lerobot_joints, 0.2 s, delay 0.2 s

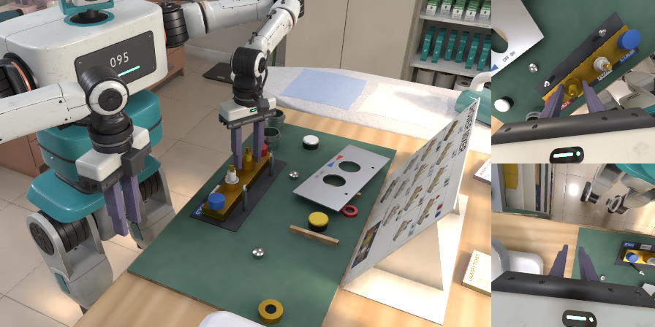R joints 110 52 -95 120 -74 94 -124, 374 -205 172, 0 0 -100, -20 98 0, 26. L joints 103 55 -106 132 91 -81 -125, 329 202 67, 0 0 -100, -36 -93 0, 45. Torso joints 392. Base. Camera 944 -594 762, -50 65 -57, 79 62 0
{"right_j1.pos": 110.2, "right_j2.pos": 52.3, "right_j3.pos": -94.5, "right_j4.pos": 120.2, "right_j5.pos": -73.7, "right_j6.pos": 93.8, "right_j7.pos": -123.7, "right_grip.pos": 21, "left_j1.pos": 102.7, "left_j2.pos": 55.2, "left_j3.pos": -106.2, "left_j4.pos": 132.5, "left_j5.pos": 91.5, "left_j6.pos": -81.0, "left_j7.pos": -125.2, "left_grip.pos": 35, "t1.pos": 391.8, "forward.pos": 0.0, "left.pos": 0.0, "turn_left.pos": 0.0}

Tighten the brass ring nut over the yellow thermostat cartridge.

{"right_j1.pos": 110.3, "right_j2.pos": 52.3, "right_j3.pos": -94.5, "right_j4.pos": 120.2, "right_j5.pos": -73.6, "right_j6.pos": 93.8, "right_j7.pos": -123.7, "right_grip.pos": 21, "left_j1.pos": 102.6, "left_j2.pos": 55.2, "left_j3.pos": -106.0, "left_j4.pos": 132.6, "left_j5.pos": 91.5, "left_j6.pos": -81.1, "left_j7.pos": -166.0, "left_grip.pos": 27, "t1.pos": 391.0, "forward.pos": 0.0, "left.pos": 0.0, "turn_left.pos": 0.0}
